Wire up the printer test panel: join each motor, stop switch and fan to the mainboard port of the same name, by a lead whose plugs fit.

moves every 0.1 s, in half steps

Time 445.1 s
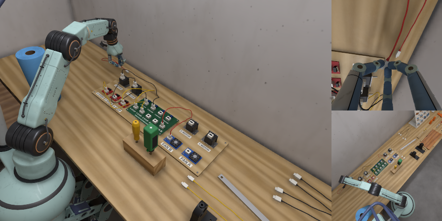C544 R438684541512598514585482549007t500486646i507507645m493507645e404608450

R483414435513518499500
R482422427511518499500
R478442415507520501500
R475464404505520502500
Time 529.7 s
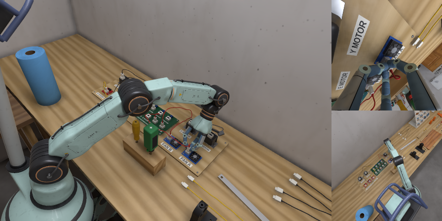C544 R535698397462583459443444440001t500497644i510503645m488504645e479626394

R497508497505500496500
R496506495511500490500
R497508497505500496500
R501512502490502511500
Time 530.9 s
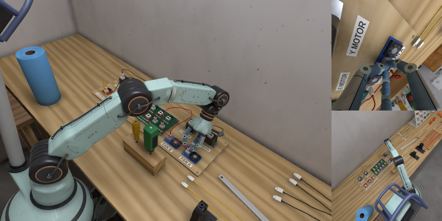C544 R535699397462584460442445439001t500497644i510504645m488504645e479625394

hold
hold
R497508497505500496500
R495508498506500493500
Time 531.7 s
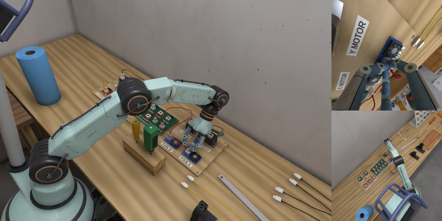C544 R535698397463584460442446439001t500497644i510504645m488504645e479624393

R498496501
R498494501
hold
R500496500
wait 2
R500500500
hold
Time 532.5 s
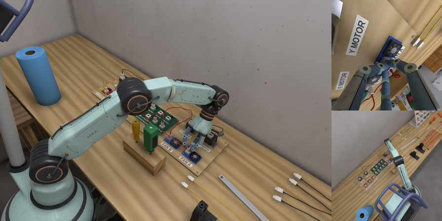C544 R535698397463584460442446439002t500496644i510503645m488503645e478624393

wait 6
Rt500503498i481493487m520492488
R500498500t500501499i494498497m506498497
R500496500t500498500i502501500m499501500
Rt500496500i503503500m497502500
Rt500494500i504504500m496504500
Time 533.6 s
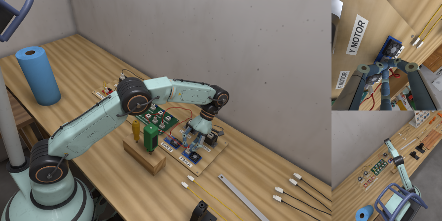C544 R535698397463584460442446439007t500493644i513504645m485504645e478624393

Rt500486501i508507500m492508500
Rt500488502i506506501m493507501
Rt500491502i503504501m498504501
hold
hold
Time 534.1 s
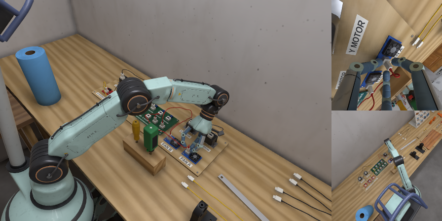C544 R535698397463584460442445439026t500480646i518510646m480511646e478624393

Rt500499500m502500500
hold
R502496504
R510480511
R513460514
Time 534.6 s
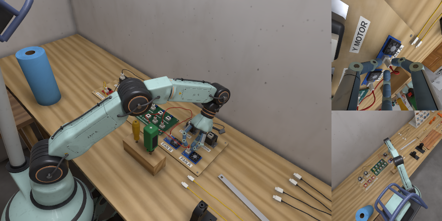C544 R536695398463584460442446439026t500479646i518510646m482511646e479625394

R497446497
R474442472
R450458448
R437478436
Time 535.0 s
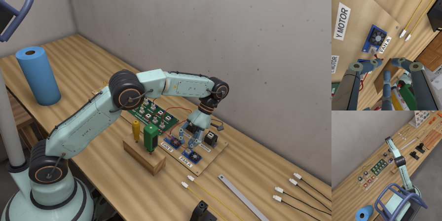C544 R529685391463584460442446439026t500479647i518510646m482511646e473615391

R446488446
R463492462
R483498482
R496500495
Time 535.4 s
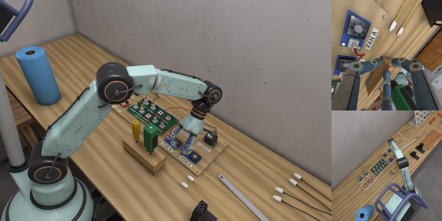C544 R522684384463584460442446439026t500479647i518510646m482511646e465606387

hold
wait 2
B499496500
B497490500
B494483500
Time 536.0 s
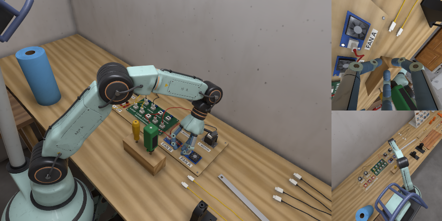C544 R523683383463584460442445439026t500479647i518510646m482511646e466606385

B493477500
B491472501
B490469501
B489466500
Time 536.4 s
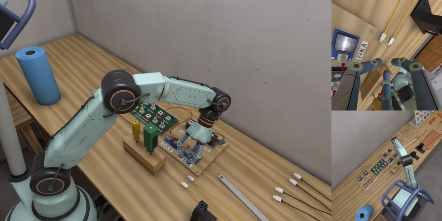C544 R529684372463584460442445439026t500479647i518510646m482511646e472606375

B489465500
B489466501
B490468501
B491472500
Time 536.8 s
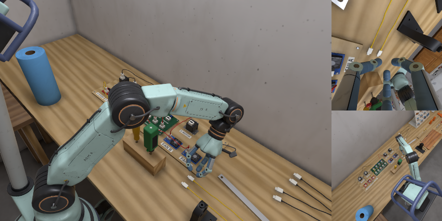C544 R536684358463584460442446439026t500479647i518510646m482511646e479606361

B493476500
B494481500
B496487500
hold
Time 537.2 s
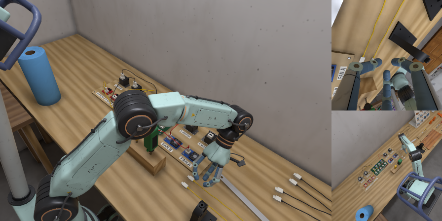C544 R541684350463584460442446439026t500479647i518510646m482511646e484606353

hold
hold
hold
hold
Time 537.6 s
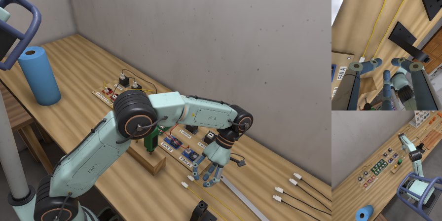C544 R541684351463584460442445439026t500479647i518510646m482511646e484606353

hold
hold
R496504511503496501500t500498500i502501500m498501500
R491508519506490504500
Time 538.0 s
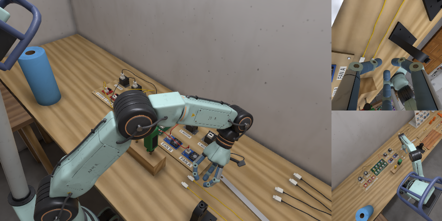C544 R541684351463584461443446438026t500479647i518510646m482511646e484606353

R492508517511480506500
R495504509517472508500
R498502505518470509500
R498502505517468508500
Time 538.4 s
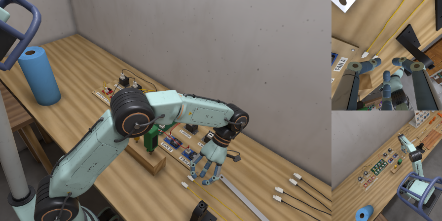C544 R539685354465586463459450424030t500477647i520511646m480512646e482604354

R498502505519468507500
R495502504519468507500
R497502503517466508500
R498502505517466508500
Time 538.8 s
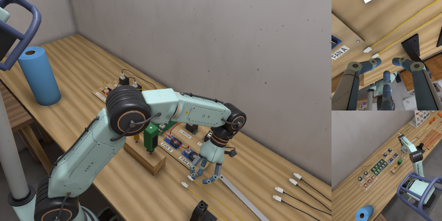C544 R539686355469589466483460410030t500477647i520511646m480512646e479602353

R498502505517468508500
R497502503517468508500
R498502505516466506500
R498502505516466506500
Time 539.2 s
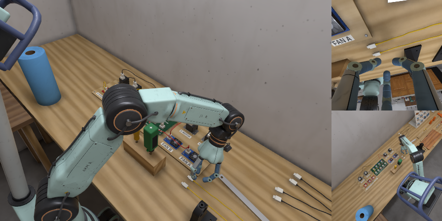C544 R538686357472591470508471405030t500477647i520511646m480512646e477600352

R496502506516466506500
R497504503516466506500
R497502503515466504500
R498502505515466504500
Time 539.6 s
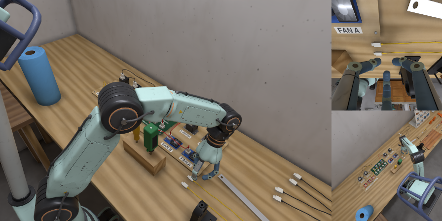C544 R538687358475593474534483407030t500477647i520511646m480512646e475598351

R496502506513466505500
R498504505513464505500
R498504505514464502500
R497502503514466502500
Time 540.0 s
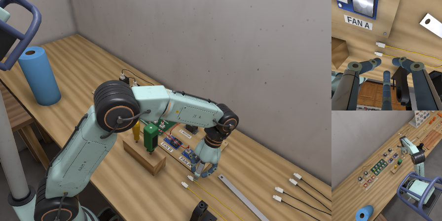C544 R537688359479595478558494418030t500477647i520511646m480512646e473596351

R497502503512466503500
R498504505512464503500
R498504505512464501500
R495504504512464501500
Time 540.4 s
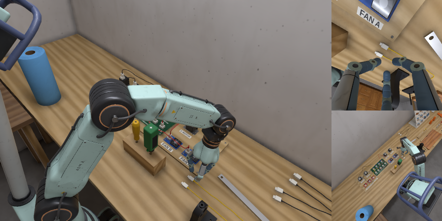C544 R537689360482597482577502436030t500477647i520511646m480512646e470595350

R498504505512464501500
R498504505510464502500
R497504503510464502500
R497504503512464501500
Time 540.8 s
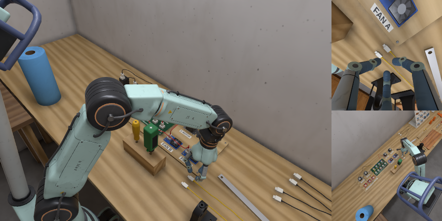C544 R536690361485598485592508460030t500477647i520511646m480512646e468593349

R497504503511464499500
R497504503509464500500
R498504505509464500500
R497506503509464500500
